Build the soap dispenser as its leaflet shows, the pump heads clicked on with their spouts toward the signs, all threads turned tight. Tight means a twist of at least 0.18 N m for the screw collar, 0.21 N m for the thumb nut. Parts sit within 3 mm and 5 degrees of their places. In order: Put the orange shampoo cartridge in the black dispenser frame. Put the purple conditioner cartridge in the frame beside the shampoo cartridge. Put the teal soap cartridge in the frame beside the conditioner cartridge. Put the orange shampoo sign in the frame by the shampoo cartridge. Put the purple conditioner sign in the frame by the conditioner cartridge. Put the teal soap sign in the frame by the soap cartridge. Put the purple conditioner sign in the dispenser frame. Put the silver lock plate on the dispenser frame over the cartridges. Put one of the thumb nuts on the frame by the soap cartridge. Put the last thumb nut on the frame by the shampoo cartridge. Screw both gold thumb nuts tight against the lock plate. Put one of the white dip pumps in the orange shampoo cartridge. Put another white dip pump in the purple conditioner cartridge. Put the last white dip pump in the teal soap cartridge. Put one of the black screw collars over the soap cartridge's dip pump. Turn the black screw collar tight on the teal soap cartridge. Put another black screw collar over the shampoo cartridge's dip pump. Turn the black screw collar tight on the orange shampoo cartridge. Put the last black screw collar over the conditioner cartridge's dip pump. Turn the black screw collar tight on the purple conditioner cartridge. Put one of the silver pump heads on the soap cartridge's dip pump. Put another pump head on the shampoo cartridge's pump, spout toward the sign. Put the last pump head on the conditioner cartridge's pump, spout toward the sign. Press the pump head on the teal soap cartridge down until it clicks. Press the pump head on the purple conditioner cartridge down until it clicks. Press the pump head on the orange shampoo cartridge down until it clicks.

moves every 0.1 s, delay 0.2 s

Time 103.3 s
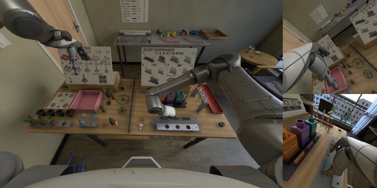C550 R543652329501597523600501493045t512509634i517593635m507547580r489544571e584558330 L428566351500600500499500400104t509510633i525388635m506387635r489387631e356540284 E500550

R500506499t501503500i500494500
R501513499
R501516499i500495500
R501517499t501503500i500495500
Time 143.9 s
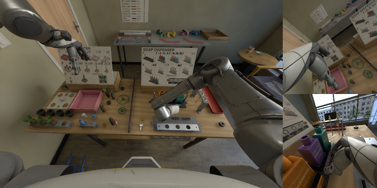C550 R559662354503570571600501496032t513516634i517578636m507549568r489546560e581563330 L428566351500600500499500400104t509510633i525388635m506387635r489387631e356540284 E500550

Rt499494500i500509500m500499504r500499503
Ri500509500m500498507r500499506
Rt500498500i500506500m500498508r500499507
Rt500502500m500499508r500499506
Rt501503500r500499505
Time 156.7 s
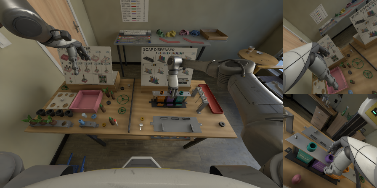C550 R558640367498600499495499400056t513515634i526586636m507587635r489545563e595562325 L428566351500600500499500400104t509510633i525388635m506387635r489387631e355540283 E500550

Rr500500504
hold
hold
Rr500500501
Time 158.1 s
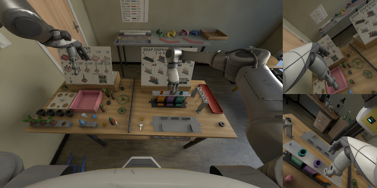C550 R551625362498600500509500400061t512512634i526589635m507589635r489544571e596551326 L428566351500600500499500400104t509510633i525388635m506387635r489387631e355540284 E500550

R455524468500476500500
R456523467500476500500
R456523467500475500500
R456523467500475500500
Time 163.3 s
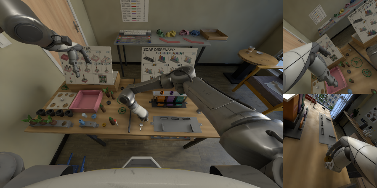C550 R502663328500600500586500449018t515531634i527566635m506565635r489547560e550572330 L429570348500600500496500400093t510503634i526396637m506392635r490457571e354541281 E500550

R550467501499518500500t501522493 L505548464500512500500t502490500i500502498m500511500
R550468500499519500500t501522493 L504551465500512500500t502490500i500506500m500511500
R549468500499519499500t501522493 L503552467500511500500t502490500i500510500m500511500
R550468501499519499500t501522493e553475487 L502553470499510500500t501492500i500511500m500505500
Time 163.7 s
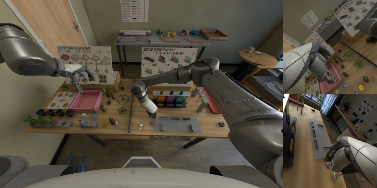C550 R519649328499600501572501431018t515531634i527566635m506565635r489547560e573563332 L430589334500600500479500402072t512491634i526400635m506406635r489457571e348543266 E500550

R550468501499519499500t501522493 L502554473499508500500t500498500i500511500m500505500
R550468501499519500500t501522493 L502557477500507500500t500498500i500505500m500503500
R550468501500518500500t501522493 L502558482500506500500i500505500
R550468500500518499500t501522493 L501559489t500494499m500503499r500500499
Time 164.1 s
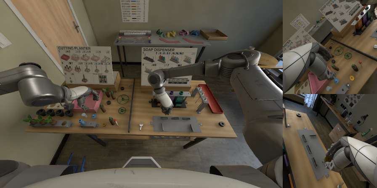C550 R540635329500600500550500413018t515531634i527566635m506565635r489547560e597552326 L430612321500600500465500406051t513481634i525413635m506415635r489457571e346546257 E500550

R549468500499518499500t501522493 L501559495500501500500t502478495i499511498m500511497r500500497
R549468501499519500500t501522493 L501557498t500499500i500501500m500501500r499500500
R549469501500518500500t501522493 L501551499t499505501m500497501r500500501
R549468500500518500500t501522493 L500539499
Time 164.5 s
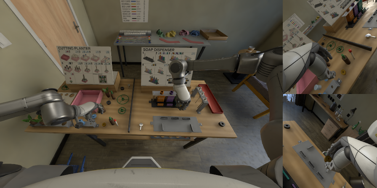C550 R561621329500600500525500403018t515531634i527566635m506565635r489547560e618543313 L430638317500600499459500409039t514475633i525419635m506421634r489457570e346563255 E500550

R549468500500518499500t501522493 L500526499
R547470500500518499500t501522493 L500512499
R543474500499516500500t501522493 Lt500501500
R530489500499511500500t501522493e510493483
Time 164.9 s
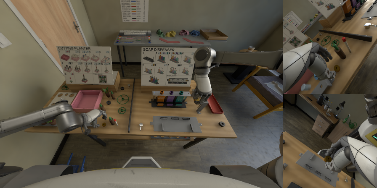C550 R582608330500600500497500400018t515531634i527566635m506565635r489547560e633534296 L430656317500600499459500409045t514479634i525418635m506418635r489457571e348576253 E500550

R517505500500507499500t501522493m500491497e504498493
R506508500t501522493i497487495
Rt501522493
Rt501522493m500491496
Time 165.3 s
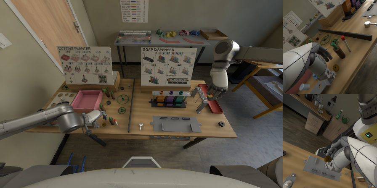C550 R595603330499600500479500402018t515531634i527566635m506565635r489547560e638531288 L430657317500600500459500409046t514480634i525418635m506418635r489457571e348577253 E500550

Rt501522493
Rt501522493
Rt501522493
Rt501522493 L500499499
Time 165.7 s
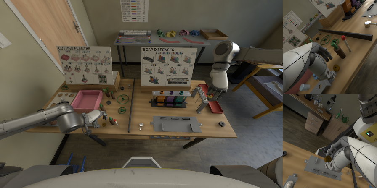C550 R596604330500600500479500402018t515531634i526566635m507565635r489547560e638531287 L430657317500600500459500409046t514480634i525418635m506418635r489457571e348577253 E500550

R499499499t501523493
Rt501523493
Rt501523493 L500499498
Rt501522493
Rt501522493 L500499499
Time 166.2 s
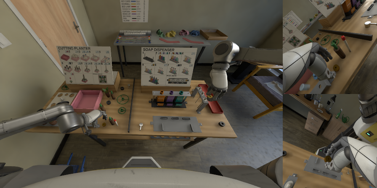C550 R595604330500600500479500402018t515531634i526565635m507565635r489547560e638531287 L430657317500600500459500409046t514480634i525418635m506418635r489457571e348576253 E500550

Rt501523493 L500503500t501496500i500503500m500503500
Rt501523493 L500510500t501495500i500505500m500505500
Rt501523493 L500515500501501500500t501495500
Rt501522493 L500516500t501496500i500505500m500505500
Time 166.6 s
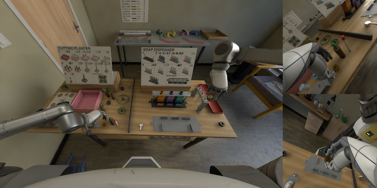C550 R595604330500600500479500402018t515531634i526565635m507565635r489547560e638531287 L430658317500600500459500409043t514479634i525420635m506419635r489457571e348577253 E500550

Rt501522493 L500516499t501496500i500505500m500505500
Rt501523493 L499515499t501496500i500505500m500505500
Rt500523493 L500511499t501496500i500505500m500505500
Rt500523493 L500505499t501496500i500505500m500505500
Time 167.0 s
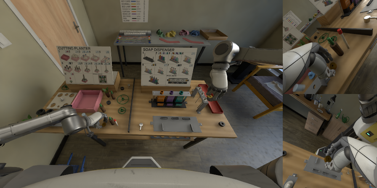C550 R595603330500600500479500402018t515531634i526565635m507565635r489547560e638531287 L430665317500600500459500409031t515473634i525426635m506426635r489457571e349581253 E500550

Rt500523493 Lt501496500i500505500m500505500
Rt500523493 Lt501496500i500505500m500505500
Rt500523493 Lt500501500i500500499m500505500
Rt500523493 Lt500499500i500502500m501500500
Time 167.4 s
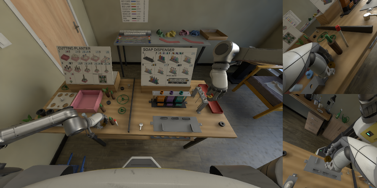C550 R595604330500600500479500402018t515531634i526565635m507565635r489547560e638531287 L430668317500600500459500409022t515470634i526431636m506432635r489457571e350584252 E500550

Rt500523492 Lt501490497i499505498m500503498r500500499
Rt500523492 Lt502481495i499509498m500506497r500500497
Rt500523492 Lt502482495
Rt500522493 Lt501483495i499509497r500500497
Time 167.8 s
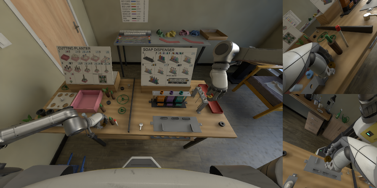C550 R595604330500600500479500402018t515531634i526565635m507565635r489547560e638531287 L430667317500600500459500409020t515469634i526432635m507433635r489457571e350584252 E500550

Rt500522493 Lt501484495i498510497m500507497r500500497
R495499501t500522493 L500494499t501483495r500500497
R487500507t500522493 L500484499t501483495i498511497r500500497
R476500514t500522493 L499470500t501482495r500499497
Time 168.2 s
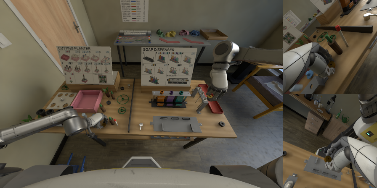C550 R595604330500600500479500402018t515531634i526566635m507565635r489547560e638531287 L430667317500600500459500409018t516467634i526432635m507434635r489457567e350584252 E500550

R465501521t500522493 L500457499t502482495m499508497r500499497
R458501525t500522493 L502450501t502481494i498512496r500499497
R454501527t500522493 L506447506t502478493i498513496m499509496
R454501528t500522493 L513450514t502478493r500499498
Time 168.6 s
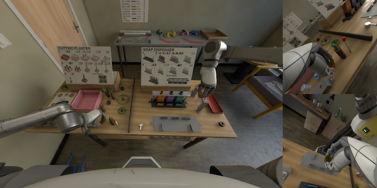C550 R583604338500600499479500402018t515531634i526566635m507565635r489547560e633533296 L430653317500600501459501409018t516468634i526432636m507434635r489456563e348575253 E500550

R454501528t500522493 L521455521t502478492
R454501528t500522493 L527460528t502478493r499498499
R454502528t500522493e458506531 L530466532t502478493
R455503527t500522493 L533471534t502479493
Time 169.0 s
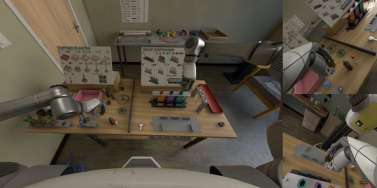C550 R564605350500600499479499402018t515531634i526566635m507565635r489547560e619537312 L437633324500600501459500409017t516467634i526432636m506434635r489455561e348567262 E500550

R457503526t500522493 L534475535t502479493
R468508519t500522493 L535476536t502479493
R482513510t500522493 L536477537t502479493
R495513503t500522493 L537478537t502479493
